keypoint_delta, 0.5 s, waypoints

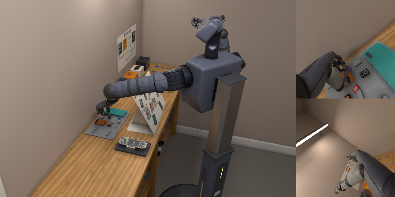R 330 503 1955, -99 -11 10, 11 -5 99, 96, tips 15 -12 123, 21 106 124, 4 106 125, -13 107 122, -28 104 102. L -272 1083 1630, -3 100 -2, 95 2 -32, 0, tips 18 -34 106, 19 -55 108, 7 -45 64, -10 -42 57, -22 -41 52. Base. Camera 1135, 2 50 87, 100 -4 0

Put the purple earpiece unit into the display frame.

R500500498500500501500499501 L574464292485490582493486578t501497499i501504498m500500500r500500500l500500500 B500500500
